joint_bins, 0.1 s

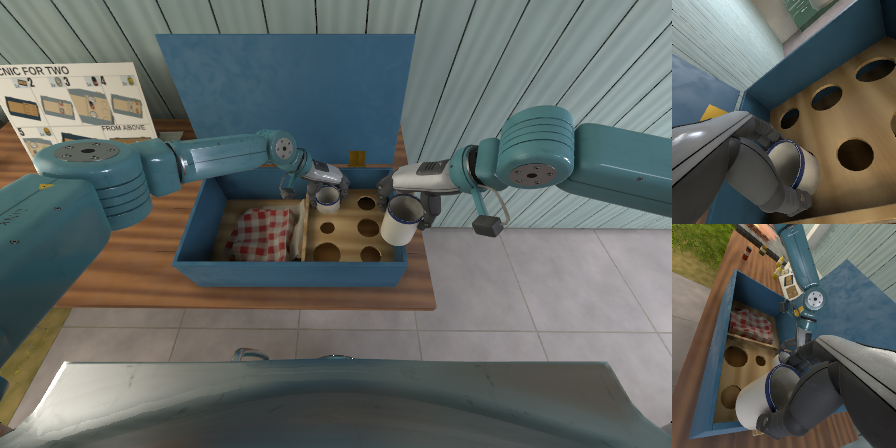R joints 75 57 -80 130 65 -57 22, 385 -124 238, 0 1 -100, 58 82 0, 59, tips 16 10 124, 21 83 125, 4 85 126. L joints 75 15 -101 59 106 -35 -39, 544 21 80, 0 0 -100, -34 94 0, 60, tips 15 -9 124, 21 -84 125, 5 -84 126. Torso joints 385. Base. Head 0 57. Camera 113 0 628, 54 0 -84, 0 -100 0

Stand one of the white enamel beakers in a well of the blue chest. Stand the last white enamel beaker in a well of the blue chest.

128 128 128 128 128 128 128 118 128 128 128 128 128 128 128 128 128 129 129 128 130 127 128 130 165 128 129 128 128 127 128 128 128 128 128 128 128 128 128 128
